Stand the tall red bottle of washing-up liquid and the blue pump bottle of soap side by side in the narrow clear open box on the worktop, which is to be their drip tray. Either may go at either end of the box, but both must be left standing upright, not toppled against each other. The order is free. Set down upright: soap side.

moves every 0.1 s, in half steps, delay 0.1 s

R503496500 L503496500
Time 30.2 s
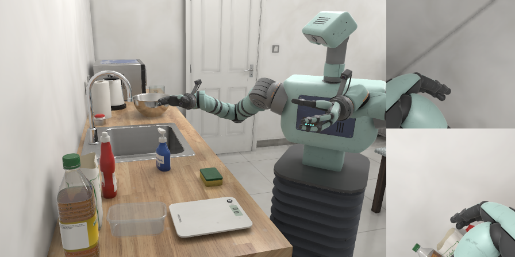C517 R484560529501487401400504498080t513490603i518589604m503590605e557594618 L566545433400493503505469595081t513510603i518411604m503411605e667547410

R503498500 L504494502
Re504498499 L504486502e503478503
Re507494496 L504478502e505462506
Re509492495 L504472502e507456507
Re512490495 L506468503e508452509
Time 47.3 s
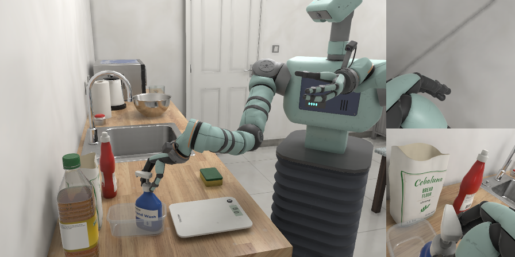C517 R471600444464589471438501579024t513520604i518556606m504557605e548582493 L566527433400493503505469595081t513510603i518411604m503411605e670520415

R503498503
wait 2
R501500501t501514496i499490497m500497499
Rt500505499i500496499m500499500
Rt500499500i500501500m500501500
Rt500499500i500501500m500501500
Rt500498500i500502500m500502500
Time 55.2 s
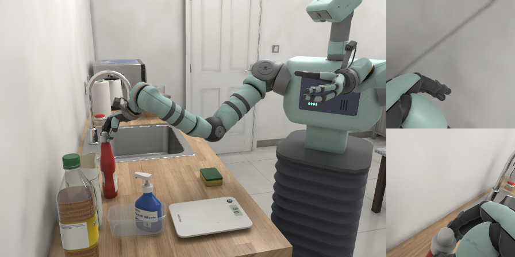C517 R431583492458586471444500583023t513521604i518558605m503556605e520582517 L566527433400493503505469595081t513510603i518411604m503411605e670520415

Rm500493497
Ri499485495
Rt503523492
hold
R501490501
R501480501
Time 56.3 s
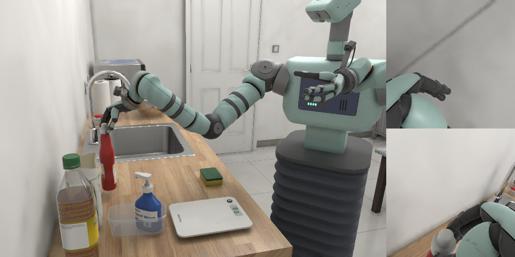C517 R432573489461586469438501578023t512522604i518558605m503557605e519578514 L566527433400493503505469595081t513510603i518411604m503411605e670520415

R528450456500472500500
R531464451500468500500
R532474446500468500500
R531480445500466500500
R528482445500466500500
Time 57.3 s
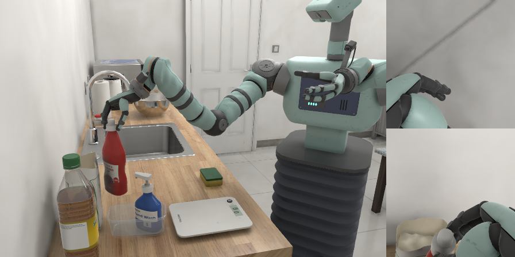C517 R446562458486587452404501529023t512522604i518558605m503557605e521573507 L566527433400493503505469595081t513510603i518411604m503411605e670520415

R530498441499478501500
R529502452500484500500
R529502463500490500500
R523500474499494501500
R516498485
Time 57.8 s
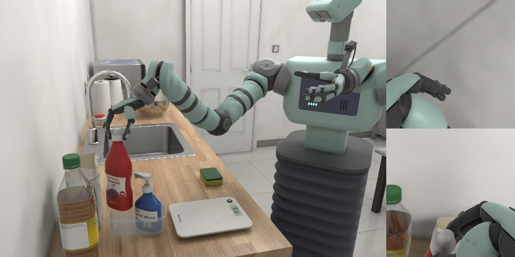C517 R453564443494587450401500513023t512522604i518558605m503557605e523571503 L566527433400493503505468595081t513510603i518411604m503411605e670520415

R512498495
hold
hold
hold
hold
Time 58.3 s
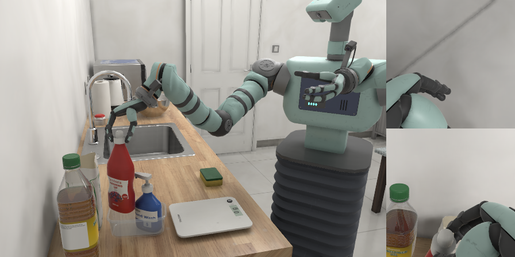C517 R455565441494586450401500512023t512522604i518558605m503557605e524572503 L566527433400493503505469595081t513510603i518411604m503411605e670520415

hold
R506492503
hold
R506492503
hold
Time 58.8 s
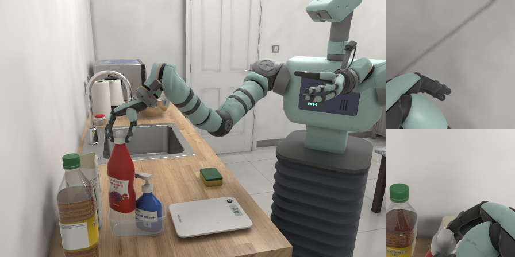C517 R455565441494586450401500512023t512522604i518558605m503557605e524572503 L566527433400493503505469595081t513510603i518411604m503411605e670520415

hold
hold
R506494503
R507498502500502500500
R508500500
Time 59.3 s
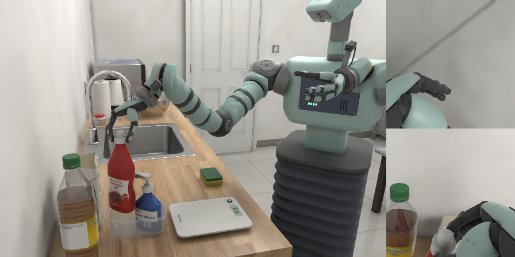C517 R455565441494586450401500513023t512522604i518558605m503557605e524572502 L566527433400493503505469595081t513510603i518411604m503411605e670520415

R508498500
R507498502500502500500
R507500502
R507502502
R506502503
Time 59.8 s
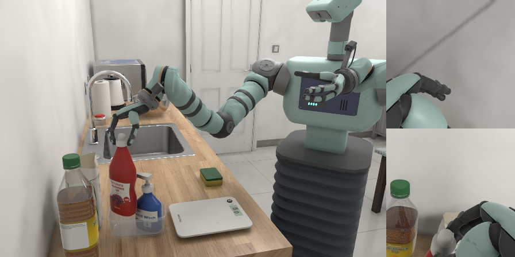C517 R456567441493586450401500514023t512522604i518558605m503557605e525573502 L566527433400493503505469595081t513510603i518411604m503411605e670520415

R506504503
R504504502
R503504503
R503504503
R503504503
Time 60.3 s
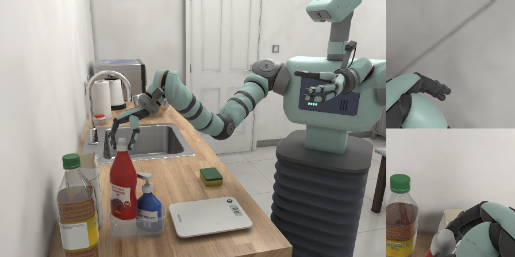C517 R456570441493586450401500514023t512522604i518558605m503557605e526575503 L566527433400493503505469595081t513510603i518411604m503411605e670520415

R503504503
R501502501
R501502501
R503504503499498501500
R503504503
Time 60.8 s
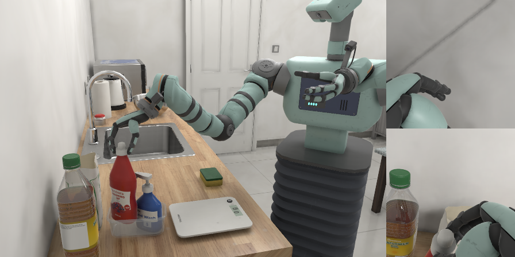C517 R456573441493586450401500514023t512522604i518558605m503557605e526576504 L566527433400493503505469595081t513510603i518411604m503411605e670520415

R503504503m501492497
R503504503500500500500
R504504502
R504502502e494502508
R501502501
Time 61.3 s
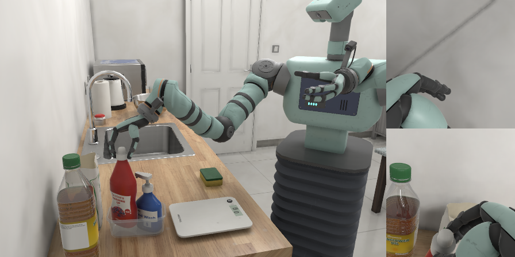C517 R456576441494586450401500513023t512522604i518558605m503557605e526578505 L566527433400493503505469595081t513510603i518411604m503411605e670520415

R500504503
R503504503
R503502503500498500500
R503502503
R503504503
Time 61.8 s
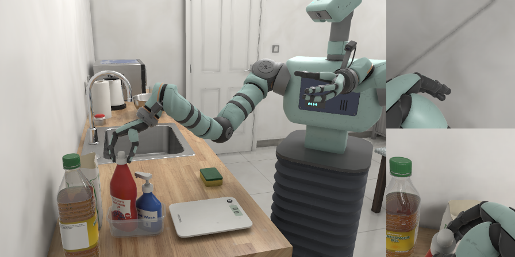C517 R455579441494586450401501513023t513522604i518558605m503556605e525579507 L566527433400493503505469595081t513510603i518411604m503411605e670520415

hold
hold
R501494501
hold
hold
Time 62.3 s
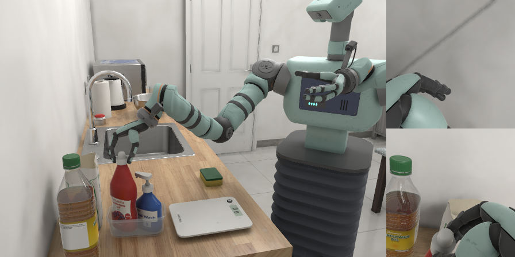C517 R455579441494586450401501512023t513522604i518558605m503556605e525579507 L566527433400493503505469595081t513510603i518411604m503411605e670520415

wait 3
R504498502t501511497i499492498m501496498
Rt501500500i500499500m500499500
R501496501t500499500i500501500m500501500
Rt500499500i500502500m500502500
Rt500499500i500502500m500503500
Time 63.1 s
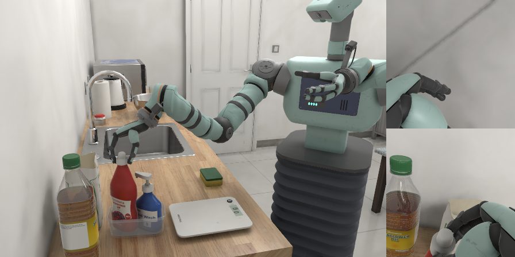C517 R455579441494586450401501512026t513519605i518559605m503557605e525579507 L566527433400493503505469595081t513510603i518411604m503411605e670520415

Rt500498500i500503500m500503500
Rt500491500i500508500m500508500
Rt500493500i500506500
Ri500503500
hold
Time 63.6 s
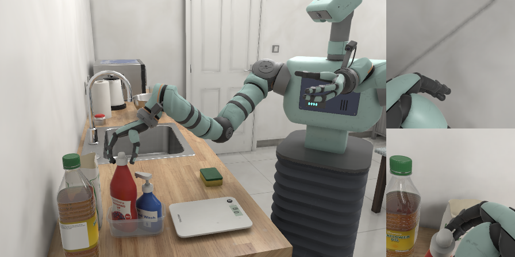C517 R455579441494586450401501512041t513512605i518567605m503566605e525579507 L566527433400493503505469595081t513510603i518411604m503411605e670520415

R504488507t500496500i500504500m500504500
R503472516m500504500
R509456527
R514442539
R523440546
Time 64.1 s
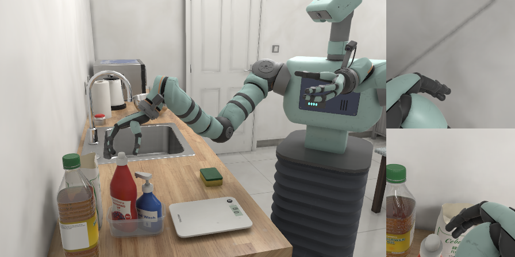C517 R456573445494586450401501512049t513508605i518570605m503570605e526579507 L566527433400493503505469595081t513510603i518411604m503411605e670520415

R538446551
R547458552
R547470546
R539480537e522510491
R531486528e516506494
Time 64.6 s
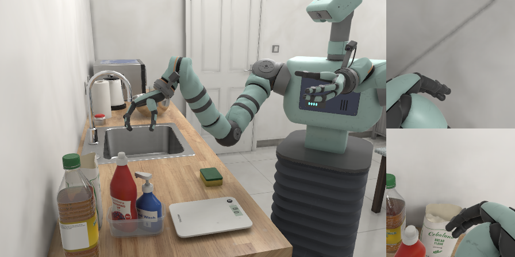C517 R466562458494586449401500512049t513508605i518570605m503570605e532581503 L566527433400493503505469595081t513510603i518411604m503411605e670520415

R520490519
R511494509
hold
R501496501
hold
hold
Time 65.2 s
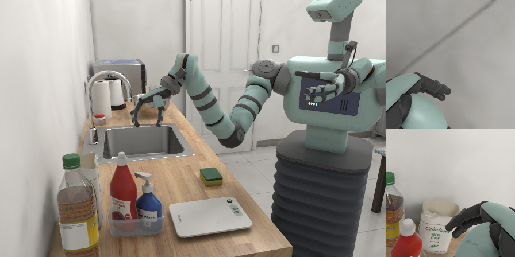C517 R470560461494586450401501512049t513508605i518570605m503570605e534582502 L566527433400493503505468595081t513510603i518411604m503411605e670520415

hold
R501498501
R500498500
hold
hold
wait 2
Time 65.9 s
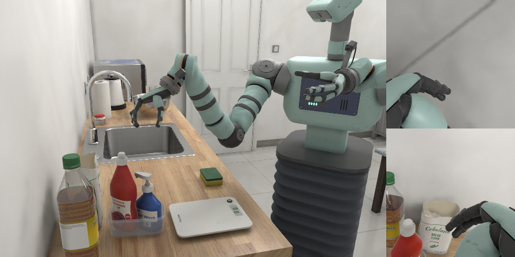C517 R470560461494586450401501512049t513508605i518570605m503570605e534582502 L566527433400493503505469595081t513510603i518411604m503411605e670520415

hold
hold
hold
hold
hold
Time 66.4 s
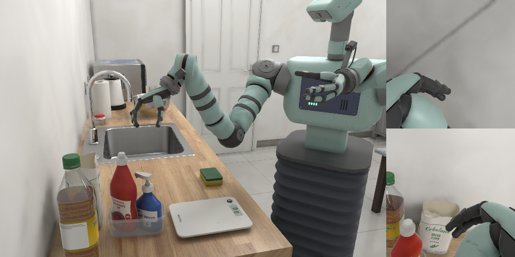C517 R470560461494586450401501512049t513508605i518570605m503570605e534582502 L566527433400493503505469595081t513510603i518411604m503411605e670520415

done
